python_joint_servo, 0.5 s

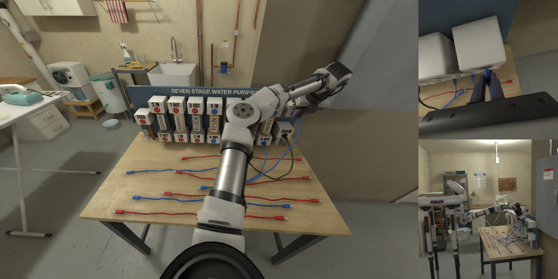R joints 6 108 88 60 -82 -89 -64, 842 -381 252, 43 -1 -90, -2 -100 0, 13. Torso joints 568. Base. Camera 253 4 589, 76 3 -65, 5 -100 0
arm.servo_j([0.096, 1.883, 1.544, 1.039, -1.433, -1.554, -1.111])
arm.gripper.move(0.013)
torso.move(0.568)
base.move(0.000, 0.000, 0.000)

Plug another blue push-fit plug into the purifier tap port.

arm.servo_j([0.097, 1.881, 1.546, 1.032, -1.411, -1.548, -1.114])
arm.gripper.move(0.000)
